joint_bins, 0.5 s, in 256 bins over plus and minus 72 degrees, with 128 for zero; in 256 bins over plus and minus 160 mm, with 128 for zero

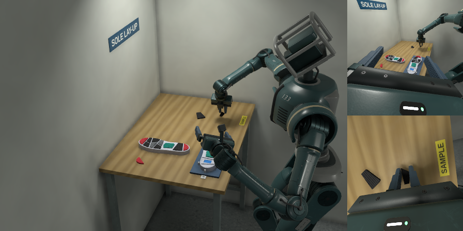R joints 86 82 -109 110 -116 87 140, 337 -497 54, -11 -40 -91, -96 28 -1, 21. L joints 23 45 5 109 -55 75 -66, 427 207 341, 18 -98 -7, -94 -15 -31, 110. Torso joints 411. Base. Camera 484 1578 1179, 6 -87 -49, -100 -5 -4

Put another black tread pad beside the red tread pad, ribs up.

132 122 123 146 119 128 117 39 128 128 128 128 128 128 128 255 129 128 128 128
